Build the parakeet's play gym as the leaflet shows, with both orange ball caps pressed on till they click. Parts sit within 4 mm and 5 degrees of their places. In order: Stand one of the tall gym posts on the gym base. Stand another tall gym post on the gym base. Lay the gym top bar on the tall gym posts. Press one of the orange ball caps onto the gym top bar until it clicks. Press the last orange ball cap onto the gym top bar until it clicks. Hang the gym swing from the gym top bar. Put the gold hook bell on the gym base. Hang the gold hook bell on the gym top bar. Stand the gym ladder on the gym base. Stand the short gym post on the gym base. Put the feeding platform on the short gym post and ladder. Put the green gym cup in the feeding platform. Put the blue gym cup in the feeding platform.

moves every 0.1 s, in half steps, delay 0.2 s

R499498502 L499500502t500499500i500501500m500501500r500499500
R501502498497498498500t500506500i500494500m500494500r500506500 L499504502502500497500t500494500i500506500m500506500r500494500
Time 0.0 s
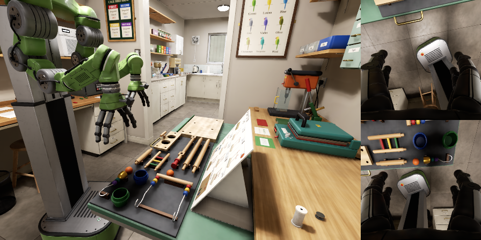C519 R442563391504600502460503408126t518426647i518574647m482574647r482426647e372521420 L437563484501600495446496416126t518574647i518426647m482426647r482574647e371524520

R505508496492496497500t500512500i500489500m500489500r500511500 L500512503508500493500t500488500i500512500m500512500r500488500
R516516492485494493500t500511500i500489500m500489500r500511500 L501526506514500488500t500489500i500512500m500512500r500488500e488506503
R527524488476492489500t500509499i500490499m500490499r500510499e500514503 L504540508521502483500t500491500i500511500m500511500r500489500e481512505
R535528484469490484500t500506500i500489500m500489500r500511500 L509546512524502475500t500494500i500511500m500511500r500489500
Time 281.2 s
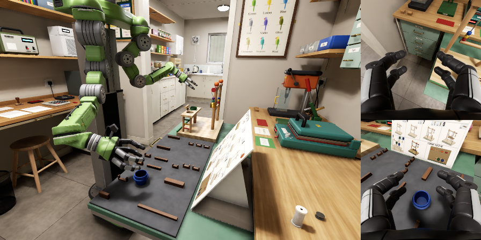C519 R463585384590541514516500401066t518459647i518541647m482541646r482459646e394539448 L530546605582557502502500400060t518538647i518462647m482462646r482538647e422534558

hold
R499506502
R499516502
R502530501
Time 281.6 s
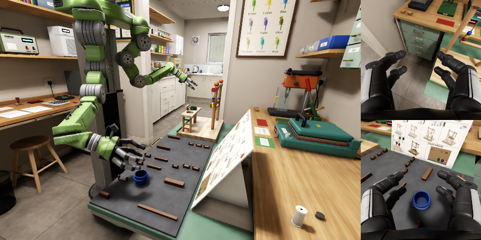C519 R463586384590541514516500401066t518459647i518541647m482541646r482459646e394539448 L530546605582557502502500400060t518538647i518462647m482462646r482538647e422534558

R503540500501498498500
R502544501
R500540500
R499534502
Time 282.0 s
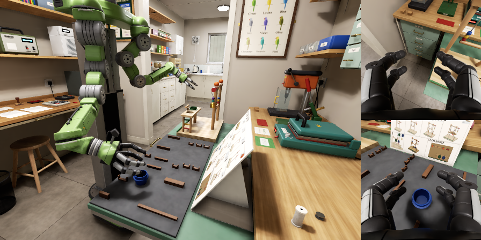C519 R464592384590540515517500401066t518459647i518541647m482541646r482459646e395540445 L530546605582557502502500400060t518538647i518462647m482462646r482538647e422534558

R499528504
R498520503
R499514502
hold
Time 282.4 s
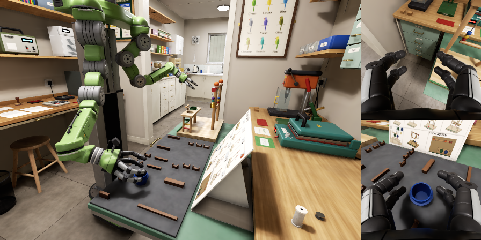C519 R464600384590540516517501401066t518459647i518541647m482541646r482459646e395541442 L530546605582557502502500400060t518538647i518462647m482462646r482538647e422534558

hold
hold
Rt500503500i500497500m500497500r500503500
Rt500508500i500492500m500492500r500508500
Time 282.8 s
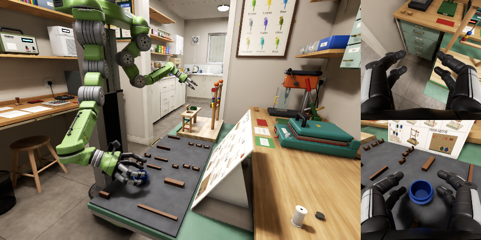C519 R464601384590540515517500401065t518459647i518540647m482541646r482460646e395541442 L530546605582557502502500400060t518538647i518462647m482462646r482538647e422534558

Rt500505500i500496500m500496500r500504500
Rt500505499i500493499m500493499r500507499
Rt500502500i500498500m500498500r500502500
Rt500505500i500495500m500495500r500505500
Ri500496500m500496500r500504500
Rt500502500i500496499
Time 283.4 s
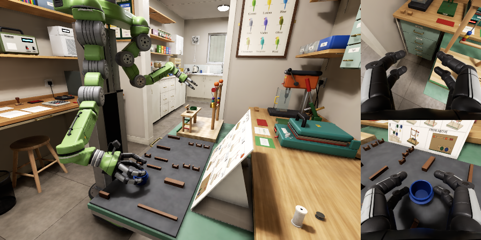C519 R464601384590540515517500401050t518467646i518533647m482533646r482467646e395541442 L530546605582557502502500400060t518538647i518462647m482462646r482538647e422534558

Rt500506499i500490498m500490499r500510499
Rt500510497i500484496m500484496r500516496
Rt500510497i500485496m500483496r500517496
Rt500496501i500506502m500499500r500501500
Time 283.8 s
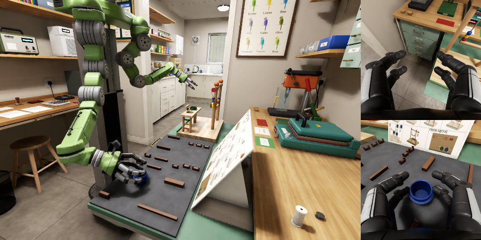C519 R464601384590540515517500401037t518472646i518526645m482530646r482470646e395541442 L530546605582557502502500400060t518538647i518462647m482462646r482538647e422534558

hold
Ri500512503m500498500
Rt500498501m500497500r500502500
hold
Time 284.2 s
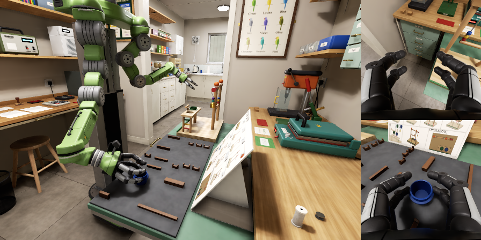C519 R464601384590540515517500401040t518471646i518527646m482531647r482469646e395541442 L530546605582557502502500400060t518538647i518462647m482462646r482538647e422534558

R499492502m500496500r500503500
R500484503
R501468506r500504500
R503454515500498500500m500496499
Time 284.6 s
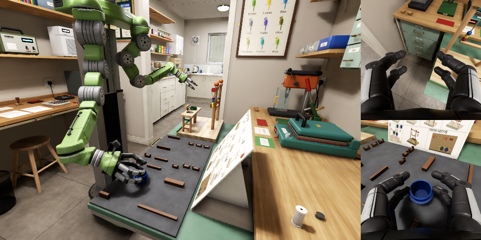C519 R464599384590540515516500401042t518471647i518529646m482531647r482469647e395541443 L530546605582557502502500400060t518538647i518462647m482462646r482538647e422534558

R512450537501492498500r500505500
R522454560501484496500m500495499
R532462583501476496500r500505499e502508540 Le500498500
R539470598501472496500r500506499
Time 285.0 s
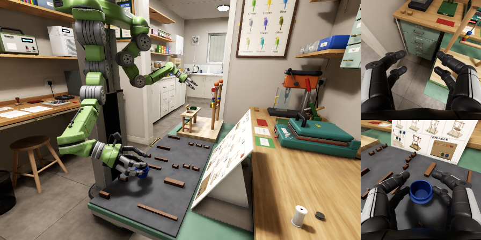C519 R466591389590540518520501402042t518471647i518529646m482530647r482469647e395540450 L530546605582557502502500400060t518538647i518462647m482462646r482538647e422534558

R539472603502468497500m500495499
R541470604502466497500m500494499
R542466603502464497500r500506498
R545464603501464498500
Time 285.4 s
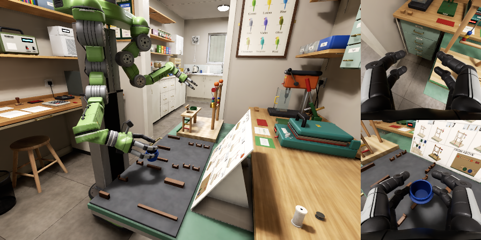C519 R474585409585539536539501408042t518471647i518529646m482530647r482470647e396541458 L530546605582557502502500400060t518538647i518462647m482462646r482538647e422533558

R546462601501462498500
R546462601503462500500m500493499r500507499
R547462599502460501500r500507499
R547462599502460501500
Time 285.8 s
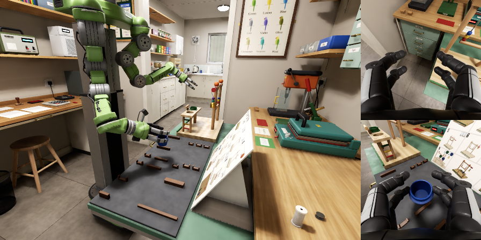C519 R483578431573538556561501420042t518471647i518529646m482530647r482470647e398539460 L530546605582557502502500400060t518538647i518462647m482462646r482538647e422533558

R549464601502460501500m500492498
R548466602502462501500
R548466602502462501500r500508498
R548468602500464500500
